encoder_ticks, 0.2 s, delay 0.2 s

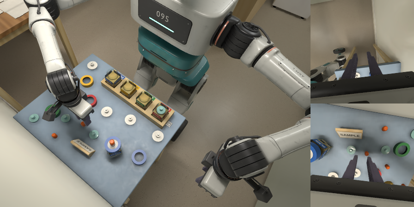R joints 88 21 -93 84 -91 86 -118, 499 -79 75, -1 0 -100, 1 -100 0, 32. L joints 105 72 -95 105 -83 98 -57, 419 384 179, 0 -1 -100, 100 1 0, 32. Torso joints 343. Base. Camera 608 272 800, -42 -22 -88, -60 79 9
3050,2291,988,3004,1010,3030,710,32,3247,2871,963,3242,1107,3159,1403,32,343,0,0,2048

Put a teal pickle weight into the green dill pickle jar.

3021,2189,978,2899,990,3004,709,32,3246,2871,963,3244,1103,3158,1404,32,343,0,0,2048
